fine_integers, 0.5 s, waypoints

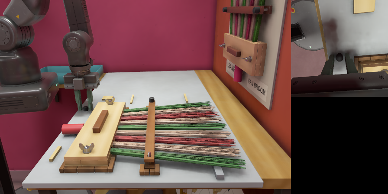R 304 -142 31, 0 -1 -100, 98 -20 0, 27. Base. Camera 406 -969 349, 13 93 -34, 99 -15 -4
30366,-14242,3079,24299,19858,-92,2700,0,0,0

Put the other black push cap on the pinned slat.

30404,-14340,3087,24361,19909,-22,0,-4,-8,0
